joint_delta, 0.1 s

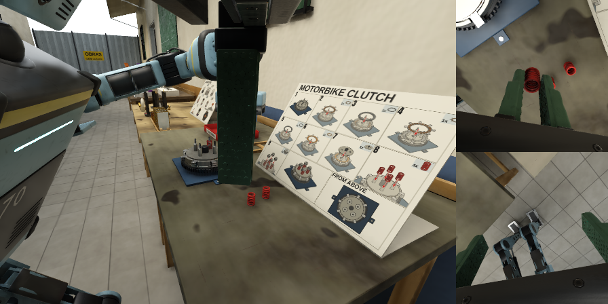R joints 160 65 -91 111 -61 114 -107, 398 -339 253, 0 0 -100, -35 -94 0, 110. L joints 137 25 -89 90 104 -97 123, 529 97 136, 0 0 -100, 84 -54 0, 18. Torso joints 336. Base. Camera 389 -398 307, 21 91 -36, 98 -22 1

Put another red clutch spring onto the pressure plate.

R500501500500500500499500 L509582509597515489519489 B500500500
